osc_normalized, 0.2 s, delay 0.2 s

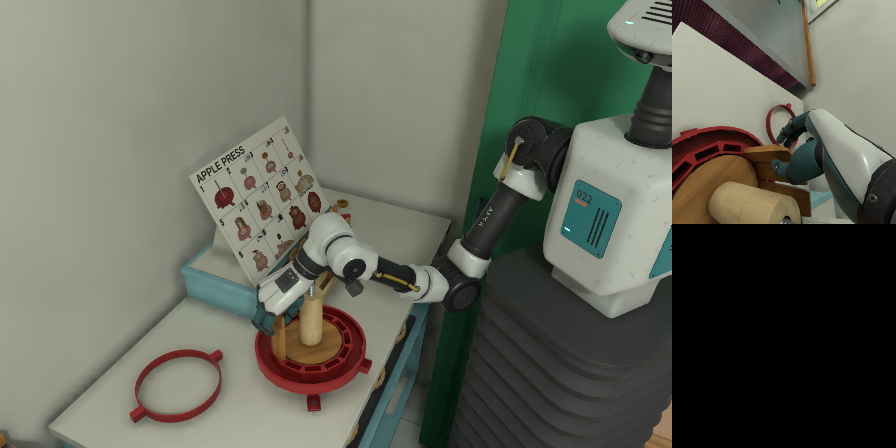R 522 -292 1005, 4 -27 -96, 98 21 -1, 26, tips 15 27 124, 23 67 125, 6 67 125, -10 40 66, -21 39 60. Base. Camera 769 409 1727, -39 -74 -55, -89 45 3

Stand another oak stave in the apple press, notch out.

[-0.021, -0.197, 0.107, -0.041, 0.003, -0.160, 0.46, 0.000, 0.000, 0.000, 0.000, 0.000, 0.000, 0.000, 0.000, 0.000, 0.000, 0.000, 0.000, 0.000, 0.000, 0.000, 0.000, 0.000, 0.000]
